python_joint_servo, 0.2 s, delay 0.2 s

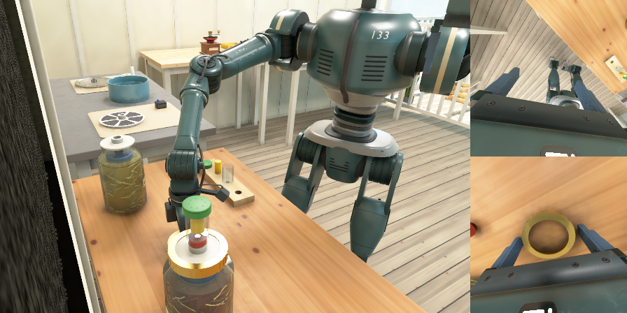R joints 79 20 -111 50 -82 64 -109, 587 -194 15, 0 1 -100, 65 76 1, 110. L joints -12 131 42 114 -44 93 -135, 331 253 437, 0 0 -100, 0 -100 0, 110. Torso joints 439. Base. Camera 1072 226 568, -76 -46 -45, -53 85 2
right.servo_j([1.378, 0.344, -1.934, 0.871, -1.424, 1.119, -1.908])
right.gripper.move(0.110)
left.servo_j([-0.218, 2.279, 0.733, 1.995, -0.770, 1.615, -2.352])
left.gripper.move(0.110)
torso.move(0.439)
base.move(0.000, 0.000, 0.000)

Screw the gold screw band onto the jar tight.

right.servo_j([1.378, 0.346, -1.934, 0.872, -1.424, 1.119, -1.908])
right.gripper.move(0.082)
